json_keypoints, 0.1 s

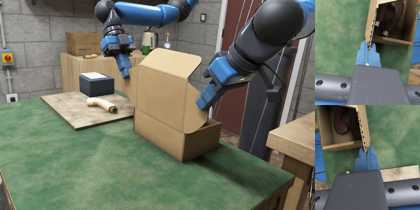R 624 -90 1002, 0 59 -81, 100 0 0, 3. L 624 228 1002, 0 -58 -81, -100 0 0, 2. Base. Camera 1055 574 1179, -61 -72 -33, -77 63 6
{"right": {"points": [624.2, -160.7, 1098.7, 612.6, -90.3, 1001.6, 635.2, -90.3, 1001.5]}, "left": {"points": [624.0, 297.6, 1099.1, 613.3, 227.8, 1001.5, 635.5, 227.9, 1001.5]}, "base": [0.0, 0.0, 0.000]}

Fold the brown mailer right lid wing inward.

{"right": {"points": [624.3, -159.3, 1098.3, 614.0, -88.8, 1001.2, 634.0, -88.8, 1001.2]}, "left": {"points": [623.8, 297.8, 1098.0, 614.1, 227.4, 1000.8, 634.1, 227.5, 1000.8]}, "base": [-0.1, -0.1, 0.000]}
